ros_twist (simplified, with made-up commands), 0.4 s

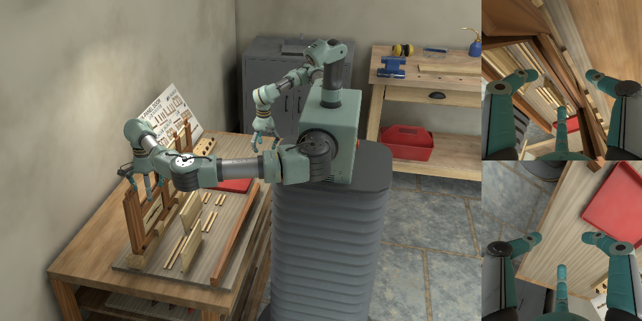R 325 -352 976, 0 0 -100, 100 1 0, 72, tips 0 -44 147, 38 22 146, -38 22 147. L 620 169 1058, 0 0 -100, 100 1 0, 84, tips 0 50 147, 43 -25 147, -43 -25 147. Base. Camera -71 1362 2012, 24 -81 -53, -96 -27 -3

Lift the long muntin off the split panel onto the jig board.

right_twist: {linear: {x: 0.000, y: 0.000, z: 0.000}, angular: {x: 0.00, y: 0.00, z: 0.00}}
right_gripper: {position: 0.071}
right_thumb: {thumb_x: 0.000, thumb_y: 0.000, thumb_z: 0.000}
right_index: {index_x: 0.000, index_y: 0.000, index_z: 0.000}
right_middle: {middle_x: 0.000, middle_y: 0.000, middle_z: 0.000}
left_twist: {linear: {x: -0.002, y: 0.000, z: -0.025}, angular: {x: 0.00, y: 0.00, z: -0.01}}
left_gripper: {position: 0.084}
left_thumb: {thumb_x: 0.000, thumb_y: 0.000, thumb_z: 0.000}
left_index: {index_x: 0.000, index_y: 0.000, index_z: 0.000}
left_middle: {middle_x: 0.000, middle_y: 0.000, middle_z: 0.000}
cmd_vel: {linear: {x: 0.000, y: 0.000}, angular: {z: 0.000}}
